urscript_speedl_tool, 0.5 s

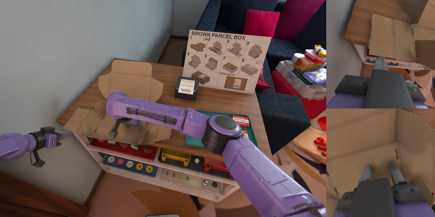R -137 562 399, 7 96 27, 97 0 -25, 52. L -436 582 366, 27 69 67, 95 -11 -28, 0. Base. Head -2 48. Camera 1380, 0 74 67, 100 0 0

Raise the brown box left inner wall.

speedl(in_tool([0.000, 0.000, 0.000, 0.00, 0.00, 0.00]), a=5) # right
rq_move(115) # right
speedl(in_tool([0.130, 0.068, -0.083, -0.06, -0.16, -0.02]), a=5) # left
rq_move(255) # left
set_base([0.000, 0.000, 0.000])
set_head([0.00, 0.00])
